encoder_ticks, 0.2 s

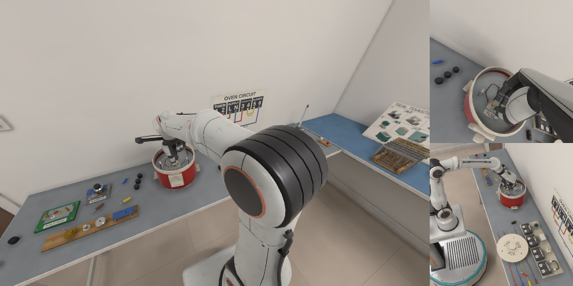R joints -14 2 110 -28 48 18, 594 118 154, -12 2 -99, 99 -12 -12, 8, tips 21 50 176, 34 79 177, 9 79 178, -14 60 79, -31 59 72. Torso joints 384. Camera 21 123 682, 73 -30 -61, -38 -92 0
1888,2066,3301,1730,2591,2248,8,21,50,176,34,79,177,9,79,178,-14,60,79,-31,59,72,384

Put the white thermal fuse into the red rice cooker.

1891,2069,3302,1734,2583,2250,0,25,82,163,31,64,171,8,63,170,-14,61,79,-30,59,72,384
